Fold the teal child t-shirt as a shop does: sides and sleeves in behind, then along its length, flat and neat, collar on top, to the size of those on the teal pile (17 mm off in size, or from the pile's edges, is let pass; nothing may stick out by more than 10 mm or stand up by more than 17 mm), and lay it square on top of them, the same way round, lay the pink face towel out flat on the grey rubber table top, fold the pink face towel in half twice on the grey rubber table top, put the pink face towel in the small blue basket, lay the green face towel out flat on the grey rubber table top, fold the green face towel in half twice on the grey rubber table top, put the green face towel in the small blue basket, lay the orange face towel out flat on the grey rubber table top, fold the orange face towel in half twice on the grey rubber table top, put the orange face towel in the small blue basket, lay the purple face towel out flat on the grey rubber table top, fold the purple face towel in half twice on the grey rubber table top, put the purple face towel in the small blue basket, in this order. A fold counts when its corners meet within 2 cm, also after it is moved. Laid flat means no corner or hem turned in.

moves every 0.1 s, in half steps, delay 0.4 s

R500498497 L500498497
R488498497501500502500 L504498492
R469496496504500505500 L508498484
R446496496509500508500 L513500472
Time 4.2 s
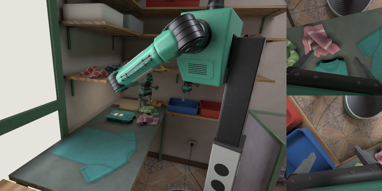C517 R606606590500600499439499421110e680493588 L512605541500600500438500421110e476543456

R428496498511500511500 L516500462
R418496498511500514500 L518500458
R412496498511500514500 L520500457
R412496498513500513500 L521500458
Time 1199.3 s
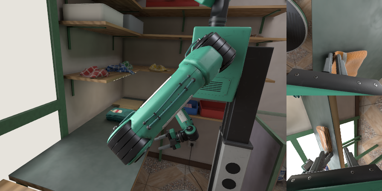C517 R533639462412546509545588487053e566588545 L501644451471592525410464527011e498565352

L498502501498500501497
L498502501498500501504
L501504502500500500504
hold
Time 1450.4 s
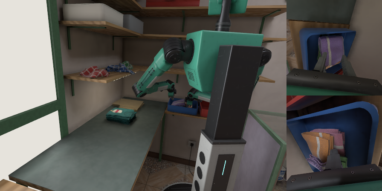C517 R623634631502580560477559422000e687590531 L587612633534572561520431570041e503571533

R494498499
R494498499503498500500
R494498499
R496498501500500500500
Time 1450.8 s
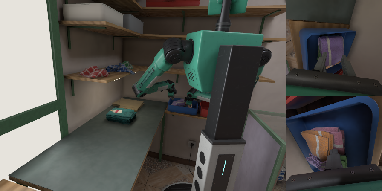C517 R621634631502580560477559422000e686590532 L587612633534572561520431570041e503571533

R497498500
hold
hold
hold
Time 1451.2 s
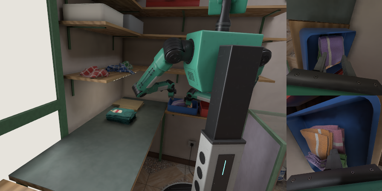C517 R620635631501579561477559423000e686590532 L587612633534572561520431570041e503571533

hold
R503498498
R508498497
R512498496
R512496496
R506490495
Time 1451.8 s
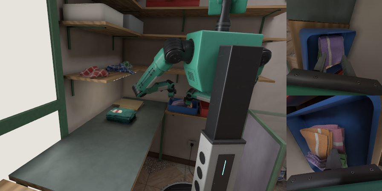C517 R620635632501580560477559423000e685590532 L587612633534572561520431570041e503571533

R501484494
R499474493
R498464491500500500510
R496458488500500500508
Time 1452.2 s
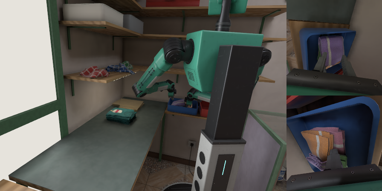C517 R622634631501580560477559423000e687590531 L587612633534572561520431570041e503571533

R493458488500500500504
R484458489
R476454488502500499527e489494516
R472452487508500497500
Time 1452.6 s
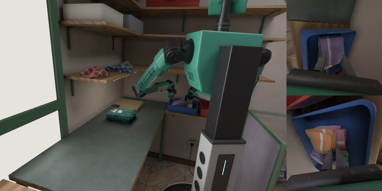C517 R621628630501580560477559423010e688590531 L587612634534572561520431570041e503571533

R472454487513500497509
R475462487513500497500
R480472490510500497500
R491486495506500498500
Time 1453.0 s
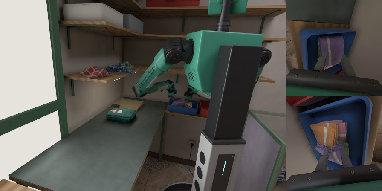C517 R618620628501579561477559423033e687589533 L587612633534572561520431570041e503571533

R498496497
hold
hold
R518504496494500502493
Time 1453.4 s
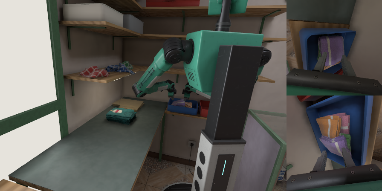C517 R612611625503573568479567429042e684589533 L587612633534572561520431570041e503571533

R534514494485500504500
R549522495478500507500
R556528494473500508500
R556530497471500508500
R552530498469502509493
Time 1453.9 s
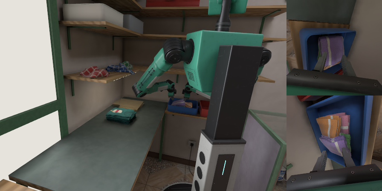C517 R614612625503574567479566428042e685589533 L586612633534572561520431570041e503571533

R547530499467502510500
R544532501467500510493
R541532504469500509500
R535530503469500509493
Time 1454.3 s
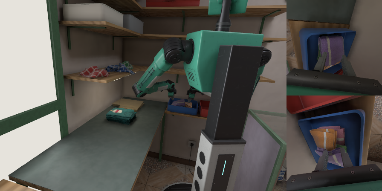C517 R625618624499586551476549417035e692588533 L587612633534572561520431570041e503571533

R527530502473500508500
R520532502478500507494 L500498497
R512534503487500503500
R508534504496500501497
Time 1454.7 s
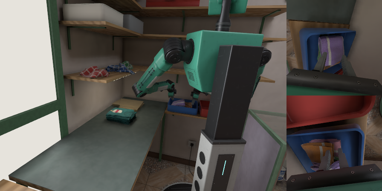C517 R633625625493595532473529408021e695586535 L587612633534572561520431570041e503571533

R504528502
R503518500
R502508499
R502502499
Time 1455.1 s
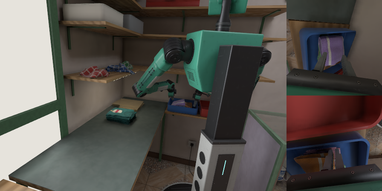C517 R639633626488598513472509404007e694584539 L587612633534572561520431570041e503571533

hold
hold
hold
R500500497
